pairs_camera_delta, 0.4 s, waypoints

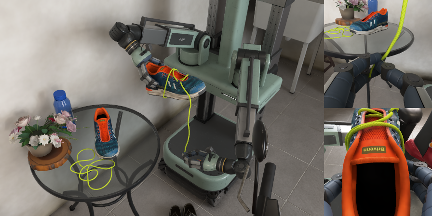R -6 -117 1241, 67 74 5, -54 53 -66, 74, tips 0 -48 145, 12 43 146, -12 42 147. L 101 203 1331, -86 -14 49, 48 -56 68, 0, tips 0 2 145, 12 -3 147, -12 -1 146. Camera 1758, 1 -77 -64

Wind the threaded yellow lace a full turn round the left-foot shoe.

R: position x=+0 y=-1 z=+0 rotation rx=-0.2 ry=+0.1 rz=-0.2 grip=-15 thumb thumb_x=+0 thumb_y=+26 thumb_z=-4 index index_x=+0 index_y=-22 index_z=-4 middle middle_x=+0 middle_y=-22 middle_z=-3 | L: position x=+0 y=+0 z=+0 thumb thumb_x=+0 thumb_y=-22 thumb_z=-14 index index_x=+0 index_y=+18 index_z=-10 middle middle_x=+0 middle_y=+16 middle_z=-8
